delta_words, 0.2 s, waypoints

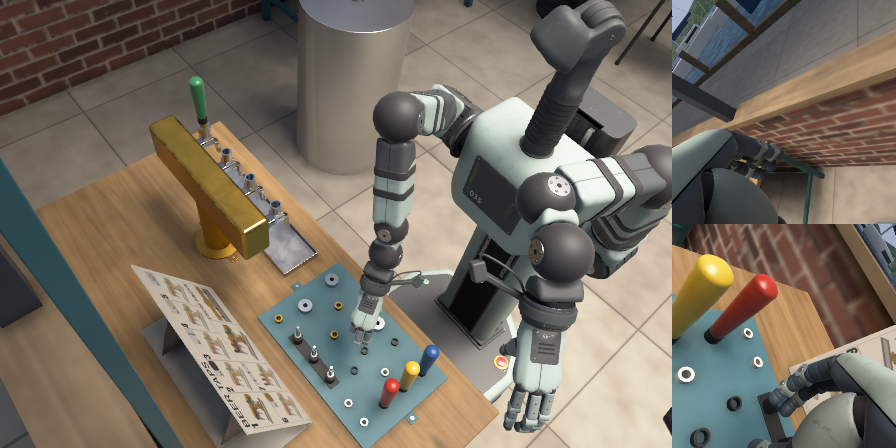R 141 1125 514, -1 100 0, -36 0 -93, 30, tips 13 18 104, 20 60 105, 5 61 105, -8 34 56. L 274 695 246, -1 100 0, 8 0 100, 81, tips 13 10 103, 18 -89 104, 3 -89 105, -11 -90 102. Base. Camera 1237, 5 81 58, 100 -7 0

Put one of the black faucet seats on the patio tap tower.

R right 8 down 36 near 7 tipaway 0 close 1t500500500i500500499m500500500r500501500 L right 0 B500500500
